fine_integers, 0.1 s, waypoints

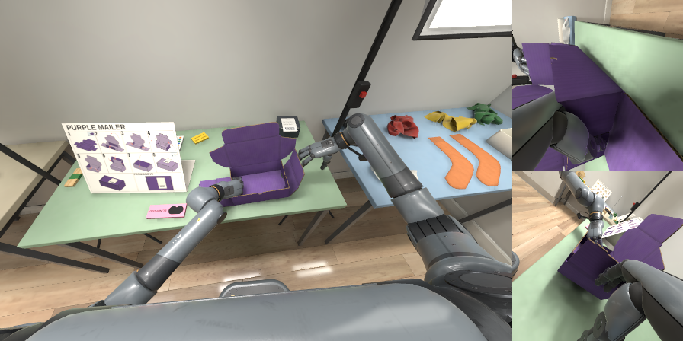R 555 -268 116, 6 12 -99, 5 99 12, 85, tips 17 -3 124, 28 99 126, 6 99 125, -17 99 121. L 543 64 23, 75 7 -66, -9 100 1, 0, tips 15 -39 123, 24 -52 124, 6 -52 123, -13 -51 120. Base. Head -4 52. Camera 123 -6 661, 61 -4 -79, -7 -100 0
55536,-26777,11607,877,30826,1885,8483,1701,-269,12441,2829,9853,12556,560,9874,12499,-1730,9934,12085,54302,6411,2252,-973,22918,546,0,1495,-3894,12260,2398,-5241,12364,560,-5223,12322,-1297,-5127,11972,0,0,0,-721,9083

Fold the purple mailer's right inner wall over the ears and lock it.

55749,-24871,12619,576,30596,1728,4959,1801,2231,12541,2729,8453,12656,560,9174,12499,-1744,9785,12086,54204,6356,951,-747,22863,1042,0,2117,-7241,10483,2303,-3503,11510,560,-4468,11903,-1318,-4978,11877,14,0,5,-756,9061
